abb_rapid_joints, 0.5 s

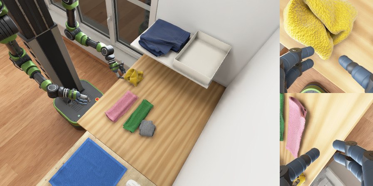R joints 2 -28 116 76 -41 99, 436 -107 88, 51 39 -77, -60 -48 -64, 21, tips 0 -20 145, 12 19 147, -12 19 146. L joints 7 -23 118 28 -53 98, 450 261 60, 43 31 -85, 58 -82 0, 39, tips 0 29 146, 12 -28 147, -12 -28 147. Torso joints 672. Base. Camera 1077 -370 1241, -30 43 -85, 77 64 5
T_ROB_R: MoveAbsJ [1.9,-27.6,115.6,76.4,-40.5,98.5], vmax, fine, tool0;
T_ROB_R: g_MoveTo 21.1;
T_ROB_R: Set_thumb [0.0,-19.5,145.2];
T_ROB_R: Set_index [11.5,18.6,146.7];
T_ROB_R: Set_middle [-11.5,18.9,146.3];
T_ROB_L: MoveAbsJ [7.2,-22.8,118.3,27.7,-53.3,98.1], vmax, fine, tool0;
T_ROB_L: g_MoveTo 39.4;
T_ROB_L: Set_thumb [0.0,28.8,145.8];
T_ROB_L: Set_index [11.5,-27.6,146.6];
T_ROB_L: Set_middle [-11.5,-27.9,147.1];
Set_torso [672.4];
Set_base [0.0,0.0,0.0];

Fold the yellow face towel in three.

T_ROB_R: g_MoveTo 21.4;
T_ROB_R: Set_thumb [0.0,-19.4,145.3];
T_ROB_R: Set_index [11.5,18.5,146.7];
T_ROB_R: Set_middle [-11.5,18.9,146.2];
T_ROB_L: MoveAbsJ [7.2,-22.2,115.6,28.6,-51.4,96.9], vmax, fine, tool0;
T_ROB_L: g_MoveTo 39.3;
T_ROB_L: Set_thumb [0.0,28.8,145.7];
T_ROB_L: Set_index [11.5,-27.4,146.5];
T_ROB_L: Set_middle [-11.5,-28.0,147.0];
Set_base [-0.1,0.1,0.0];
